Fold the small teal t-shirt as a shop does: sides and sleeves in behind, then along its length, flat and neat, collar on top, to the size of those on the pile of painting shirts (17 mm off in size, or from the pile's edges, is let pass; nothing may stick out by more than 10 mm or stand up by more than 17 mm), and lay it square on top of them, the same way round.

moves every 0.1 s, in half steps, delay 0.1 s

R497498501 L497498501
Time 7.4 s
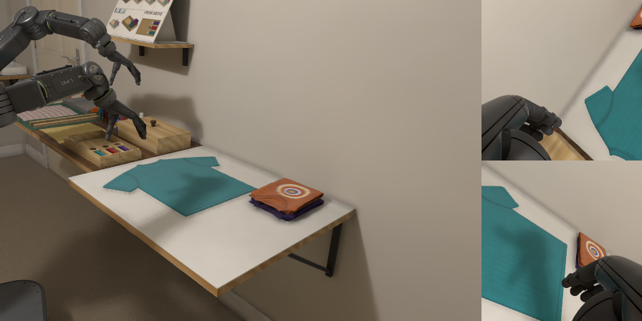C521 R424595529500600500588500547081t513490603i518589604m503590605r489590602l476588586e376558447 L401572614500600500412500453081t513510603i518411604m503410605r489410602l476412586e311527636

B501498501
B504492504
L498500499 B508484507
B512475511
B516467514
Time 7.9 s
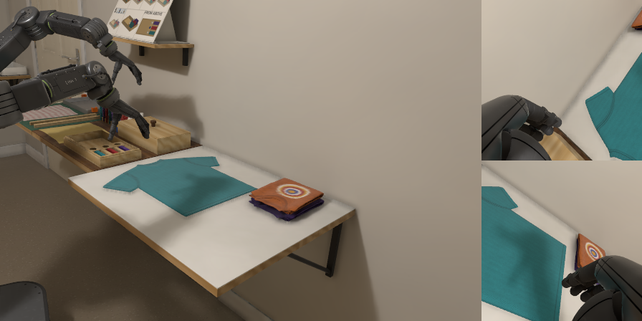C521 R427595529500600500588500548081t513490603i518589604m503590605r489590602l476588586e380558447 L403572614500600500412500452081t513510603i518411604m503410605r489410602l476412586e313527634

B520460518
B523454521
B526449523
L498498499 B528444525
B530440527
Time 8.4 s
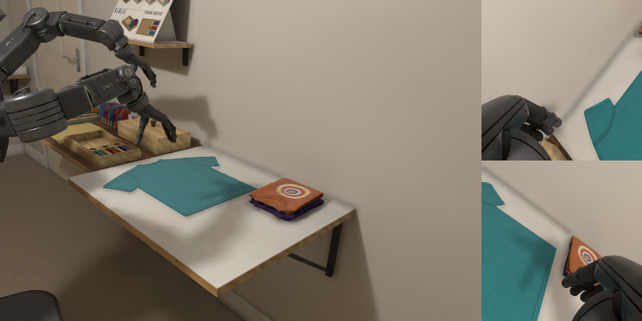C521 R449595525500600500584500554081t513490603i518589604m503590605r489590602l476588586e406558440 L419572607500600500416500446081t513510603i518411604m503410605r489410602l476412586e326527622

B532437528
B533436528
B533436529
B532437529
B531439528
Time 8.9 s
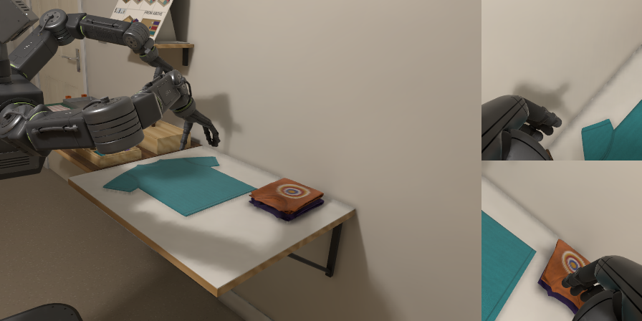C521 R481595521500600500578500563081t513490603i518589604m503590605r489590602l476588586e446558432 L443572600500600500422500437081t513510603i518411604m503410605r489410602l476412586e347527606

B530441526
B528445524
B525450522
B522456520
B519463517
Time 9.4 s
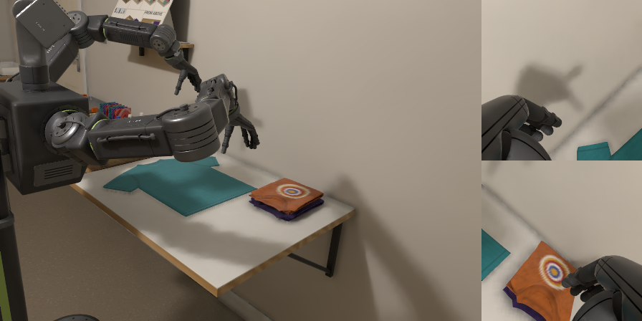C521 R509596521499600500572500569081t513490603i518589604m503590605r489590602l476588586e483558430 L463572596500600500428500430081t513510603i518411604m503410605r489410602l476412586e368527593

B515470514
B511478510
B507486506
B503494502
hold
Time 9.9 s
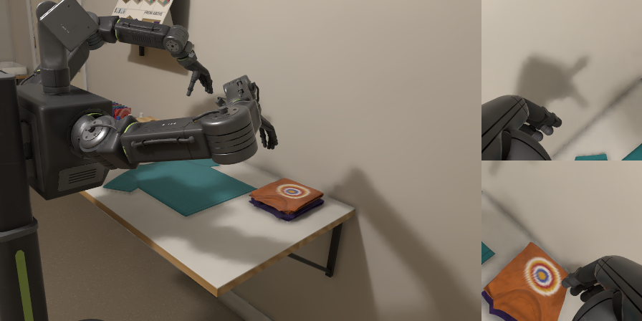C521 R521595522500600500569500572081t513490603i518589604m503590605r489590602l476588586e501558430 L472572595500600500431500428081t513510603i518411604m503410605r489410602l476412586e379527588

hold
hold
hold
hold
hold
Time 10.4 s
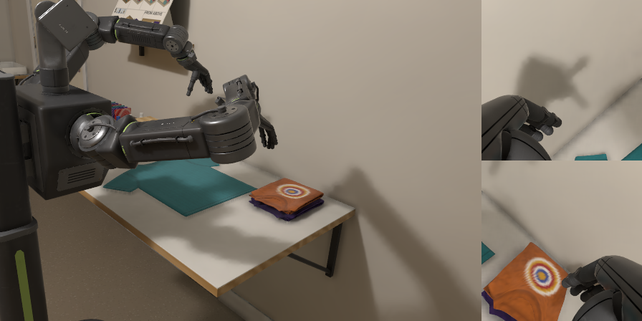C521 R520595522500600500569500572081t513490603i518589604m503590605r489590602l476588586e501558429 L472572595500600500431500428081t513510603i518411604m503410605r489410602l476412586e379527588

hold
hold
R498494499 L498496499
R498484499e501484503 L498484499e504486501
R498466499e501466503 L498468499e502470501
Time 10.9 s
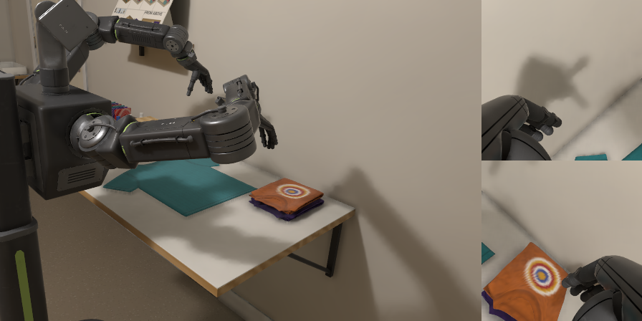C521 R520595522500600500569500572081t513490603i518589604m503590605r489590602l476588586e501558429 L472572595500600500431500428081t513510603i518411604m503410605r489410602l476412586e379527587

R496448500e501450503 L496448500e502452501
R496432500e500440504 L496432500e503444499
R496428500e500438504 L496428500e503442499
R498434499e501438503 L496434499e503442499
R498438499e501440503 L496440499e503442499
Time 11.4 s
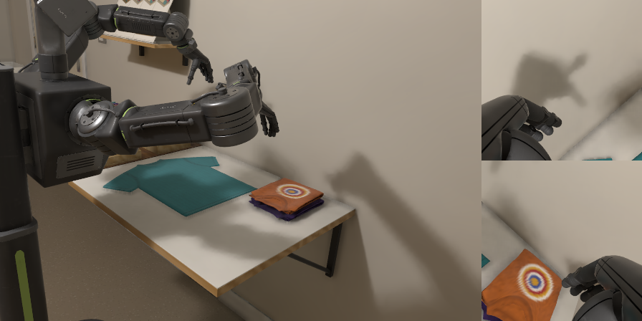C521 R520584522500600500569500572081t513490603i518589604m503590605r489590602l476588586e501549430 L472561595500600500431500428081t513510603i518411604m503410605r489410602l476412586e379519587

R498442499e501440503 L496442499e502444501
R496440500e501440503 L496440500e502444501
R496442500e501442503 L496442500e504444501
R496450500e501444503 L496452500e503446503
Re502458501 L497468501e503460503
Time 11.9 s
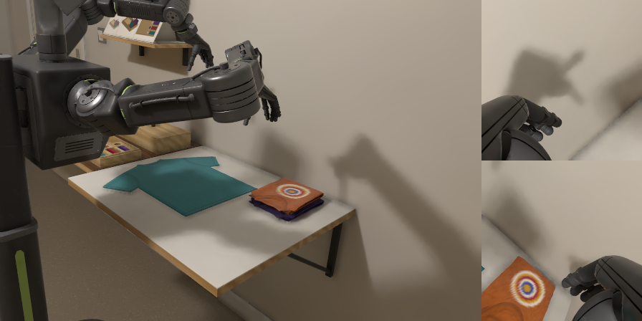C521 R520573522500600500569500572081t513490603i518589604m503590605r489590602l476588586e501538430 L472550595500600500431500428081t513510603i518411604m503410605r489410602l476412586e379507587

L498484499
R498494499
hold
hold
hold
R496492499 L496494500
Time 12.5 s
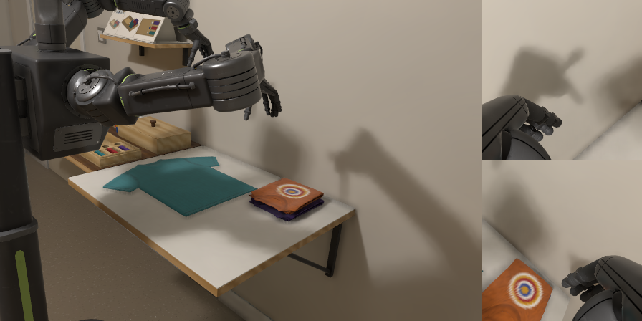C521 R520571522500600500569500572081t513490603i518589604m503590605r489590602l476588586e501533429 L472547595500600500431500428081t513510603i518411604m503410605r489410602l476412586e379502588

R496482500e501484503 L496484500e502488501
R496464500e501466503 L496466500e502470501
R496446500e501450503 L496448500e503452499
R496434499e501442503 L496434500e503444499
R496432499e501438503 L496432499e503442499
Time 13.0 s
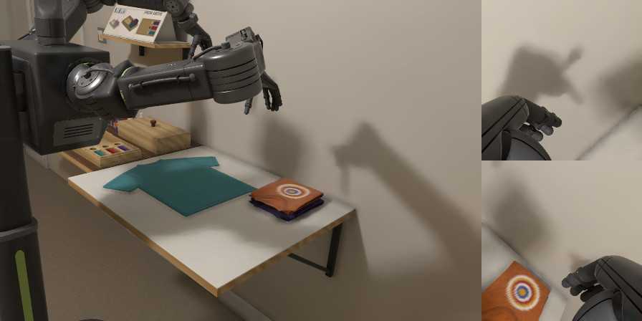C521 R520565522500600500569500572081t513490603i518589604m503590605r489590602l476588586e501529429 L472542595500600500431500428081t513510603i518411604m503410605r489410602l476412586e379498587

R498438499e501440503 L496438499e504442501
R497452501e501446503 L496454499e504448501
R497472501
hold
hold
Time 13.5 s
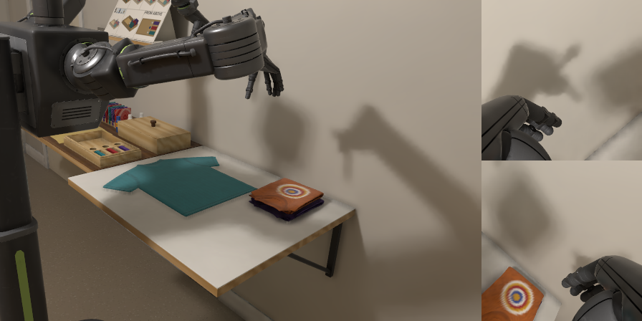C521 R520556522500600500569500572081t513490603i518589604m503590605r489590602l476588586e501518429 L472532595500600500431500428081t513510603i518411604m503410605r489410602l476412586e379488587

hold
R489508500t500501501i500499501m500498500r500498500l500499501 L489514500t500499500i500501500m500502500r500502500l500501501
R480522501t500507501i500493501m500493500r500493500l500495503 L482534497t500493501i500507501m500507500r500507500l500505503
R471534502t500511501i500488501m500488500r500488500l500491504 L473554498t500488501i500512501m500512500r500512500l500509504
R466542504t500514501i500490500m500488500r500488500l501491504 L467566496t500485501i500514501m500512500r500512500l501509504
R464548504t500512500m500488500r500488500l501492503 L463576497t500488500i500512500m500512500r500512500l501508503
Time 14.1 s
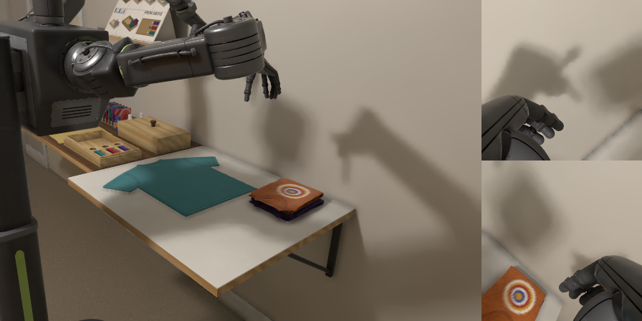C521 R519558522500600500569500572073t513496604i518581607m503582605r490582602l476583589e501519429 L470536595500600500431500428073t513503604i518419605m503418605r490417602l476417589e378488589

R462554505t500512500i500493499m500488500r500488500l500491502 L462582494t500489500i500511500m500512500r500512500l500509502e481516521
R460558504t500510500i500490500m500489500r500489500l500492501 L458590493t500498500i500502500m500505500r500506500e481518521
R457562505t500505500i500490500m500495500r500495500 L456594492t500488499i500505500m500503500r500505500l500507500e484520520
R456566505t500503500i500495500m500497500r500497500l500496500 L452600492t500499500i500502500m500502500r500502500l500501500e485524522
R453570506t500502500l500496500 L450604492t500496500i500505500m500505500r500504500l500504500e487528523
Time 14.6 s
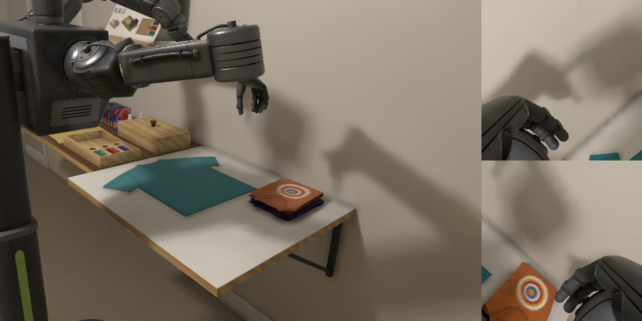C521 R512569523500600500569500572040t513513605i518566606m503565605r490565602l477569592e502521431 L463553594500600500431500428045t513489605i518432606m503431605r490432602l477431592e374491593

R451574505t501512498i500495499m500495499l500497500e514522525 L447608488t501489498i500507499m500504499e487546534
R448576506t500502500i500498500m500499500 L445610488t502474493i500514497m500507498e486562542
R448578506t500498500i500501500 L442612484t500502500i500499500m500501500e486570544
R447578506i500502500 L440612484i500495501e482584547
R447580506 L439614481
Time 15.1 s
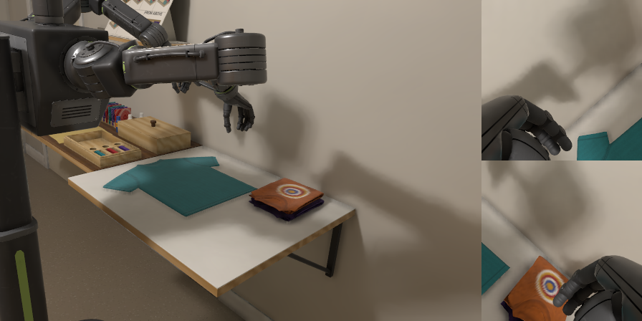C521 R503583525500600500569500572033t513518604i518563605m503563605r490564602l477566592e505524435 L454574592500600500431500428017t514471601i518443604m503438604r490436602l477434592e371500599

R447582504 L438612479
R447582504 L434612475e483586534
R447584504 L431610472e480594531
R447584504 L430606469
R452580503 L433598468
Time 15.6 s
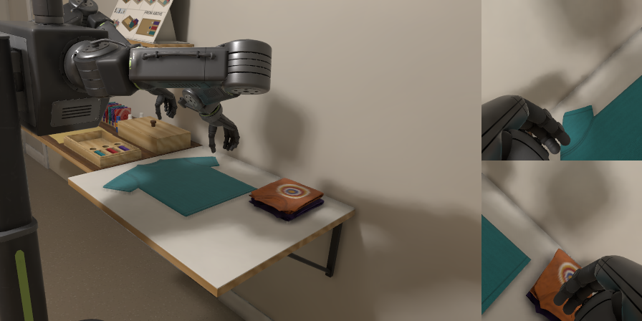C521 R494600526500600500569500572036t513515604i518564605m503563605r490564602l477566592e508529444 L442596589500600500431500428036t513485604i518437605m503436605r490436602l477434592e368516607

R463556501 L449570477
R478532500 L470540484
R490512498
hold
hold
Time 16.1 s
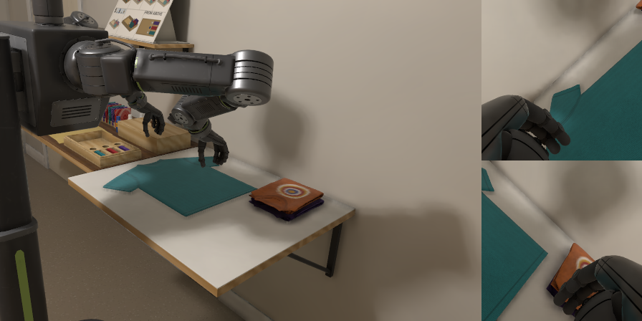C521 R487610526500600500569500572036t513515604i518564605m503563605r490564602l477566592e510535452 L433609585500600500431500428036t513485604i518437605m503436605r490436602l477434592e365527609

hold
hold
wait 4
R485522499e502508522 L475526486
R472546500 L454554474
R461566500 L437576463
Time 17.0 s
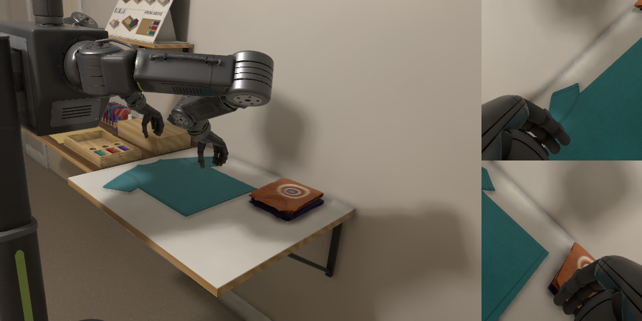C521 R486612526500600500569500572036t513515604i518564605m503563605r490564602l477566592e510535452 L432611584500600500431500428036t513485604i518437605m503436605r490436602l477434592e365528609

R456574503 L429582461
R457574501 L428578458e473580503
R460572500 L431576457e460590500
R462568499 L433570456e447598493
R464564499 L435566456e439600486
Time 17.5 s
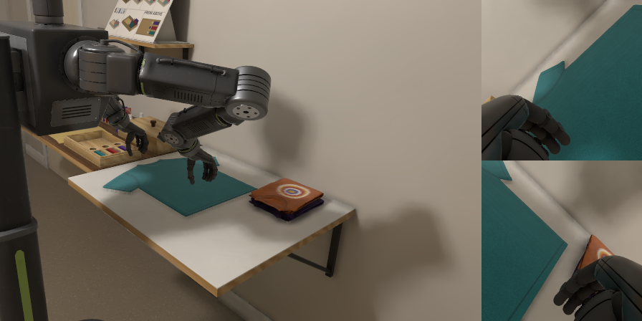C521 R479626527500600500569500572036t513515604i518564605m503563605r490564602l477566592e510544462 L419626576500600500431500428036t513485604i518437605m503436605r490436602l477434592e362542610

R466560500 L438560460e435594480
R470556501 L441556463e434584475
R472552500 L448550468e437572474
R477544500 L454544470e445558475
R484530498 L468530477
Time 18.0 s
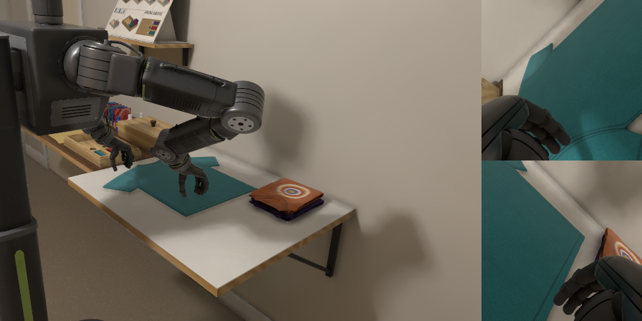C521 R473637527500600500569500572036t513515604i518564605m503563605r490564602l477566592e508554469 L408637569500600500431500428036t513485604i518437605m503436605r490436602l477434592e350560606

hold
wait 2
R498500499
hold
R498500499 L498500499
R497506497501500498500 L496506499
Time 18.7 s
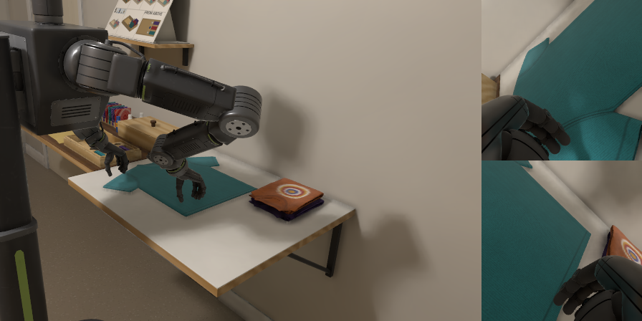C521 R472640527500600500569500572036t513515604i518564605m503563605r490564602l477566592e507557471 L405640567500600500431500428036t513485604i518437605m503436605r490436602l477434592e346565604

R498512495503500497500 L493512497501502498500e486512492
R497520492e493528489 L489520496e481518488
R495524490503500497500e492536482 L485524494e475520486
R493530489504500495500e489540479 L483528494503500497500e478524485
R492532488504500495500e487540482 L483530494e480524484
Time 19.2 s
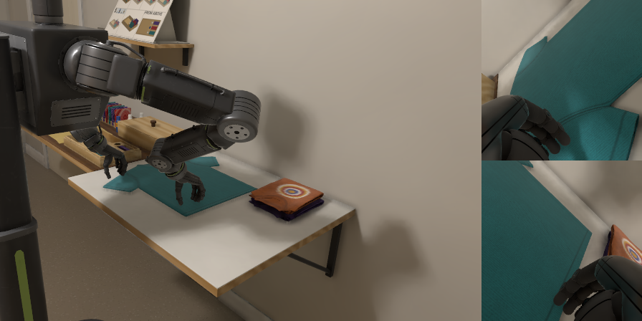C521 R471643526501600501569498572036t513515604i518564605m503563605r490564602l477566592e506560470 L404643567500600500430500428036t513485604i518437605m503436605r490436602l477434592e343567603

R493532489506500496500e487538482 L483532494e480524484
R493532489506500496500e487536482 L483532494503500497500e482524485
R495528490e488534481 L485528494e482522485
R495524490503500497500e487530482 L487524495e484518485
hold
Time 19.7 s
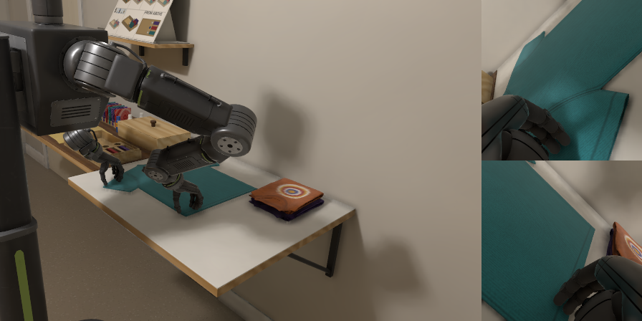C521 R470649525504600504569494572036t513515604i518564605m503563605r490564602l477566592e504568466 L401649566502600502430503428036t513485604i518437605m503436605r490436602l477434592e339572599

R498508495
L496504499
hold
Lt499502501
hold
Rt500502501i500498500m500497500r500497500l500497500 Lt499499501i500503500m500502500r500503500l500502500
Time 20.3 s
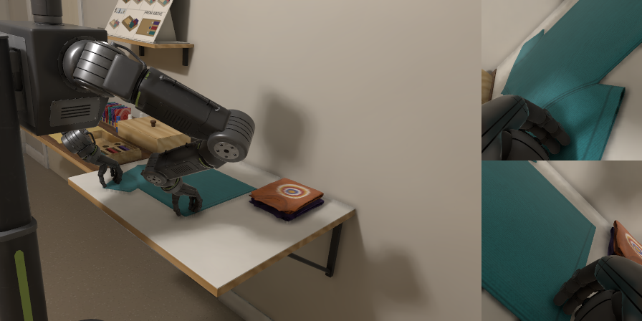C521 R470651524504600505569494572035t513516604i518564605m503564605r490564602l477566592e503570464 L400651565502600502430503428035t513484604i518437605m503436605r490436602l477434592e338573598

R502504501t500504500i500496500m500495500r500495500l500495500 L501504503t499496500i500505500m500505500r500505500l500505500
R505504504i500496500m500495500r500495500l500495500e497510492 L502504505i500505500r500505500e493506495
R508506507t500505500i500496500m500495500r500495500l500495500e494512487 L506504507t500495500i500506500m500505500r500505500l500505500e489508494
R510506508i500496500m500495500r500495500l500495500e495514485 L507504509i500506500m500505500r500505500l500505500e488508491
R510506508t500505500i500496500m500495500r500495500l500495500 L507504509t500496500i500506500m500505500r500505500l500505500
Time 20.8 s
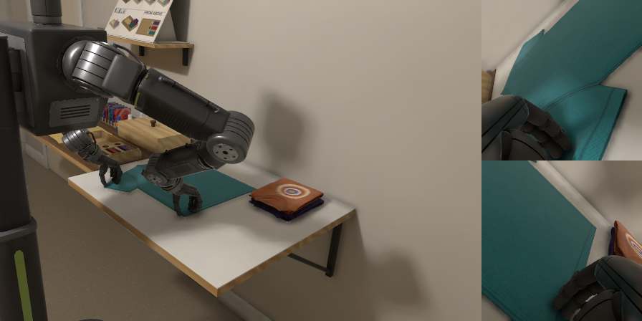C521 R470651524504600505569494572029t513517605i517559605m503557605r490558602l477559592e503570463 L400651566502600502430503428026t512481605i518443606m503442605r490442602l477441592e337573598

R510506508t500506500i500496500m500495500r500495500l500495500 L507504509t500495500i500506500m500505500r500505500l500505500
R508506507t500507500i500496500m500495500r500495500l500495500 L508504507t500495500i500506500m500505500r500505500l500505500
R508506507i500496501m500495500r500494500l500495500 L508504507t500495500i500507500m500505500r500505500l500506500
R508506507t500509499i500496500m500494500r500494500l500495500 L506504507t500495500i500507500m500505500r500505500l500506500
R509506505t500510499i500495500m500494500r500494500l500495500 L506504507t500494500i500507499m500505500r500505500l500506500
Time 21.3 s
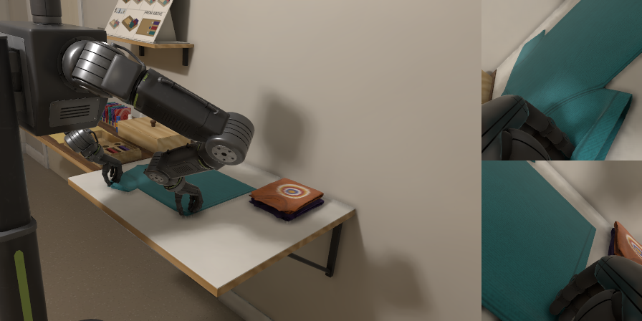C521 R471650526504600504569494572021t512517605i517552606m503550606r490549602l477551592e502571462 L402651567502600502430503428012t512475605i518452606m504450605r490450602l476449592e336574598

R507506505i500494499m500494499r500494500l500494500 Lt500494500i500508498m500505500r500506500l501506500
Rt500508500i500495500m500494500r500494500l500494500 Lt500494500i500507498m500505500r500506500l501506500
Rt500507500i500495500m500495500r500494500l501494500 Lt501494500m500505500r500506500l500506500
Rt500507499i500496500m500495500l501495500 Lt501498500m500505500r500505500
Rt500509499i500495499 Lt501498499m500506500
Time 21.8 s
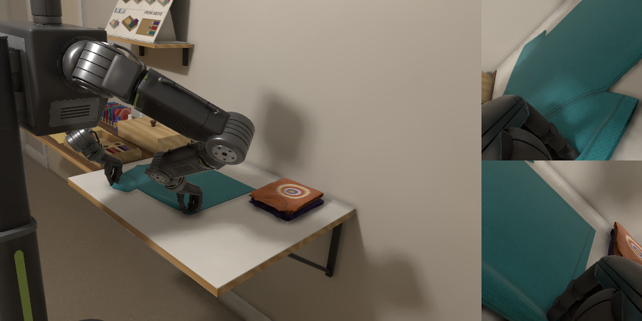C521 R472651527504600505569494572005t512526605i517544606m503541606r489540603l477542592e503571463 L402650568502600502430503428001t512471606i518458605m503457606r489459603l476458592e337573598

Rt500509499i500495499m500497500 Lt501487496i499505498m500503498
Rm500499500 Lt503471487i498513494m501506495
R501506498t501506499i500499500 Lt506459476i497520489m501509493
Rt502522492i499490496m501494497 Lt507458473i497523487m501511493
Rt505536482i498482491m501489494
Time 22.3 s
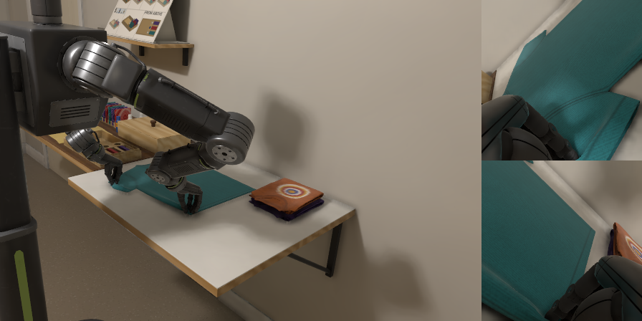C521 R472650527505600505569493572000t512528606i518542606m503540606r489539603l477540592e503571463 L402651568502600502430503428000t512468605i518458605m504459605r490461603l476460592e337573598

Rt507544472i497477487m502486492 L500504500
Rm501486492 L500502500
R501504498 L500496500t507460474
R501500498497500501500 L500486500497500501500
R503496499496500505500 L502476501497500503500
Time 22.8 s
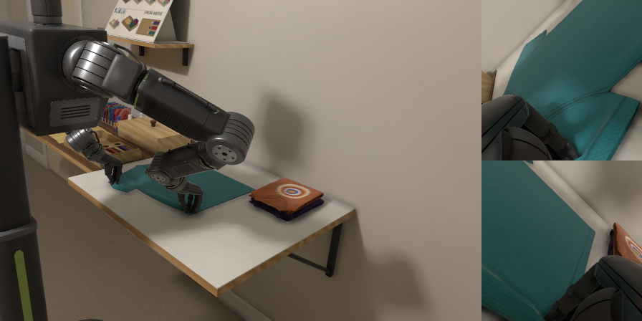C521 R473650527505600505569493572000t512530605i518540605m503540606r489539603l477540592e502571463 L402650568502600502430503428000t512467604i518457606m503459605r490461603l476460592e336573598

R502492501496500505500 L504468501494500504500
R502488501495500507500 L507464505495500507500t507460474
R501486503493500506500 L508462507493500506500
R505484504493500506500 L511460511493500506500
R506484507493500506500 L514458514493500506500
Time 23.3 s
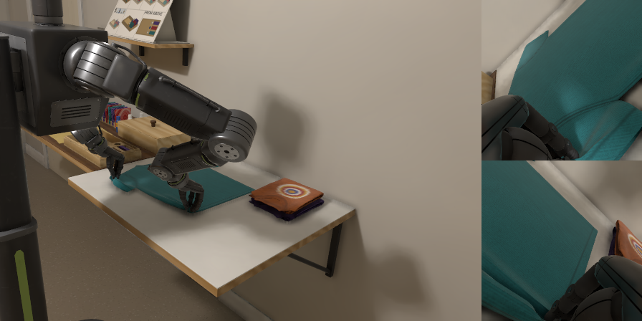C521 R473649527501600501569498572000t512532605i518541605m503539606r489539603l477540592e503569463 L403644569499600499430498428000t512466604i518457606m503459605r490461603l476460592e336570599

R508482507493500508500 L518456520493500506500
R507482509493500508500 L522456521493500506500e511466517
R511482511491500507500 L525456524493500508500
R513484511491500507500 L530456528493500508500
R514484514491500507500 L534458534493500508500
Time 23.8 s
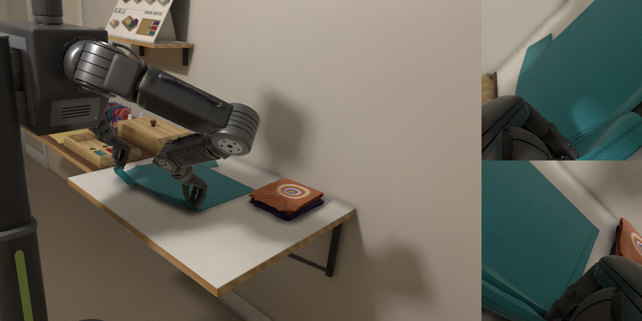C521 R475646529496600496569505572000t512532605i518541605m503539606r489539603l477540592e505565463 L407636573495600494431492428000t512466604i518457606m503459605r490461603l476460592e336564602

R516484515490500509500 L536460539493500508500
R517484517492500510500 L539462543492500510500
R516484519492500510500 L544466547490500509500
R518486520490500509500e507474520 L548470548490500509500
R520488520490500509500 L551474551491500507500
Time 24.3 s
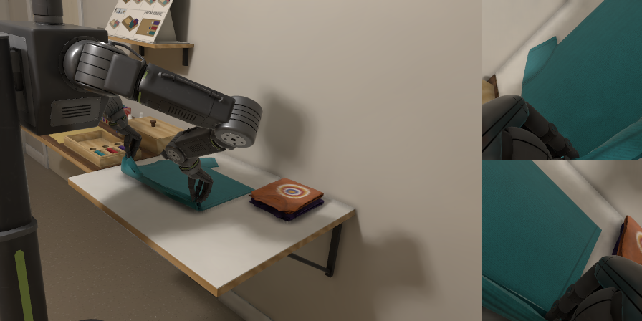C521 R478643532490599490569514571000t512532605i518541605m503539606r489539603l477540592e506561465 L415629581488599488432483429000t512466604i518457606m503459605r490461603l476460592e340558605

R522490521490500509500 L552478554491500507500e540476513
R522492521490500509500 L550484553493500508500
R515494516 L539488538
hold
hold
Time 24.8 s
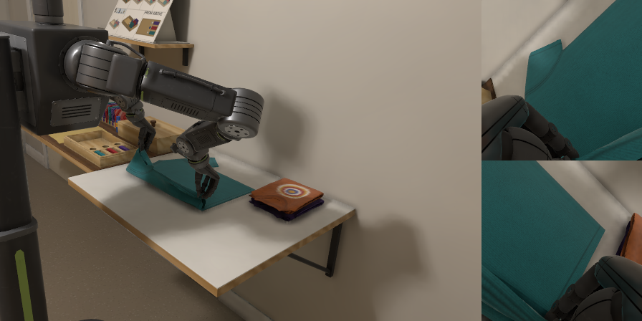C521 R481641536485597484567522570000t512532605i518541605m503539606r489539603l477540592e507557469 L424626591483597483433476430000t512466604i518457606m503459605r490461603l476460592e347554607

hold
R499498497
hold
hold
hold
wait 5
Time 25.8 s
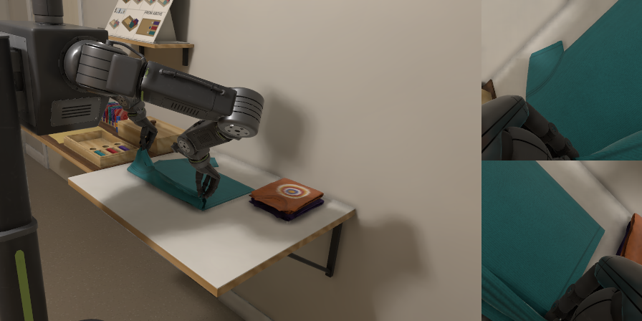C521 R482641536485597484567522570000t512532605i518541605m503539606r489539603l477540592e507557469 L424625591483597483433476430000t512465604i518457606m503458605r490461603l476460592e348554608

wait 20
L498500499498500499500
hold
hold
L501498498
hold
hold
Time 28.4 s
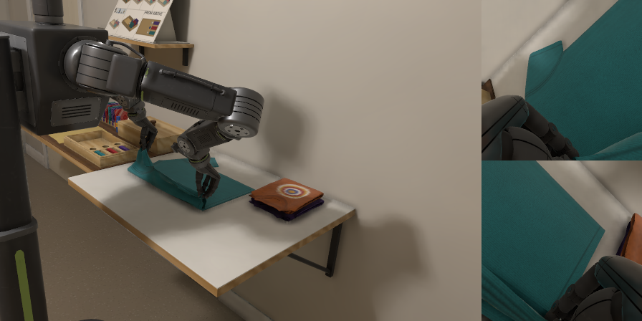C521 R482641536485597484567522570000t512532605i518541605m503539606r489539603l477540592e507557469 L424626591484597482432476430000t512464604i518456606m503458605r490461603l476460592e347554608

hold
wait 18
R502498501499500502500 L504502506499500502500
R505500504496500505500 L512502513496500505500
R508500507493500506500 L520504520493500506500
R510502508491500507500 L527506525493500508500
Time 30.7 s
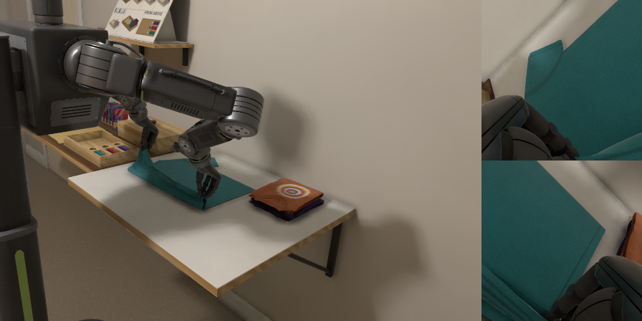C521 R482641536483597483567524570000t512532605i518541605m503539606r489539603l477540592e507557469 L426626592482597481433474431000t512463604i519456606m503458605r490461603l476460592e348554608

R512504509490500509500 L530510528490500509500
R512504509489500511500 L533512532490500509500
R513506511489500511500 L535516532489500511500
R512506513489500513500 L536520535489500511500
R512508513487500512500 L538524536489500511500
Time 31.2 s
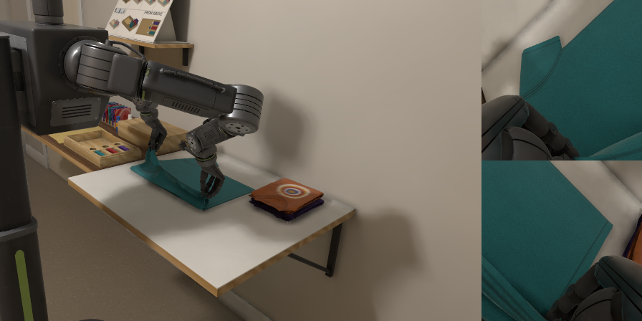C521 R484642538477594476565533568000t512532605i518541605m503539606r489539603l477540592e507556472 L432628598476594475435465433000t512463604i519456606m503458605r490461603l476460592e355555608

R513508511487500512500 L538528536488500510500
R513510511487500512500 L536530535487500512500e562510494
R513510511486500514500e494496532 L534532534487500512500
R512512509486500514500e493500529 L533534532487500512500
R512512509486500514500 L530538528489500513500
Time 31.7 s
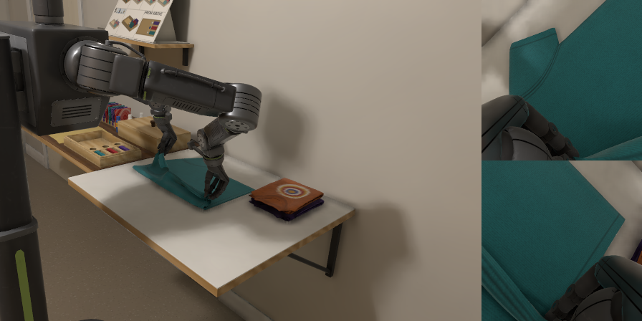C521 R487644541469589467562545564000t512532605i518541605m503539606r489539603l477540592e506556476 L439634605468588466438453437000t512463604i519456606m503458605r490461603l476460592e366557607

R510512508487500512500 L527540525489500511500i496526486
R508512507487500512500 L524540522489500511500
R506512507488500510500 L520538520489500511500
R506512507488500510500 L517538517489500511500
R504512506489500511500 L514536514490500509500
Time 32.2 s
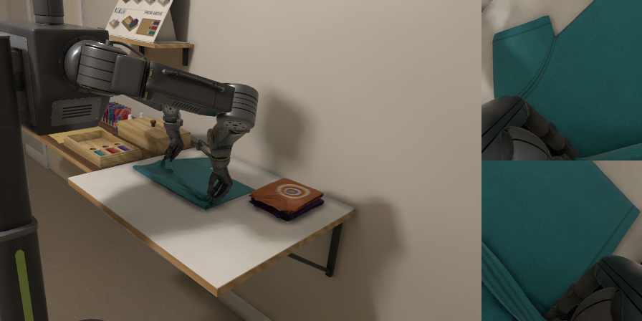C521 R488647542461583459557556560000t512532605i518541605m503539606r489539603l477540592e505557481 L443642610461582459443443441000t512463604i519456606m503458605r490461603l476460592e377561603

R503510503489500511500 L511534511493500508500
R501510503492500510500 L508530507493500508500
R500508500493500508500 L507526505493500506500
L504516501496500505500
R500502500
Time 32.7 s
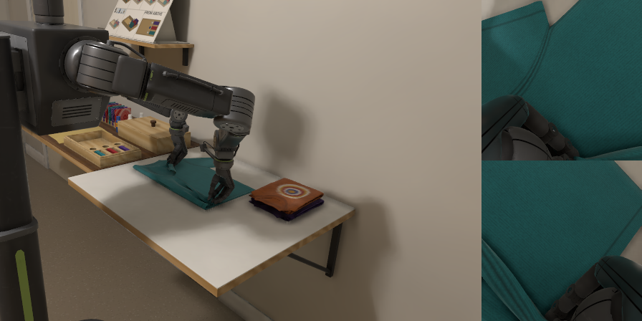C521 R489649543456577454553563556000t512532605i518541605m503539606r489539603l477540592e503559485 L446648612456577454446436445000t512463604i519456606m503458605r490461603l476460592e387566598

L498502499
hold
hold
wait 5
R500500500507500492500t507540474 L501502503509500493500t507464475
R502500501515500482500t505532482i498485492m501494495r499504500l499504500 L503504508517500483500t505473484i497518491m501507496r499496500l499496500
